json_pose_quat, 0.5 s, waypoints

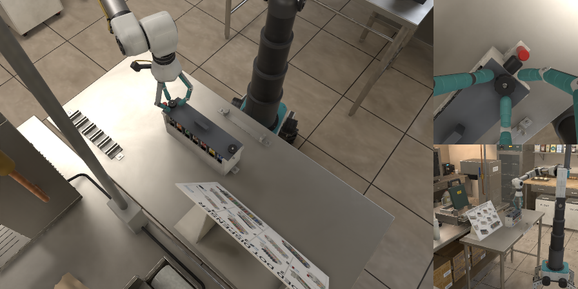R 452 -196 131, 0 0 -100, -100 5 0, 36, tips 0 -24 199, 21 12 200, -21 12 199. Base. Camera 964 184 998, -44 -19 -88, -42 91 1
{"arm": {"position": [0.452, -0.196, 0.131], "rotation": [0.000, -0.689, 0.725, -0.001], "gripper": 0.036, "thumb": [0.000, -0.024, 0.199], "index": [0.021, 0.012, 0.200], "middle": [-0.021, 0.012, 0.199]}, "base": [0.000, 0.000, 0.000]}

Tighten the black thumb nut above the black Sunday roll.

{"arm": {"position": [0.451, -0.196, 0.131], "rotation": [0.001, -0.690, 0.724, -0.001], "gripper": 0.009, "thumb": [0.000, -0.013, 0.199], "index": [0.010, 0.006, 0.200], "middle": [-0.011, 0.006, 0.199]}}
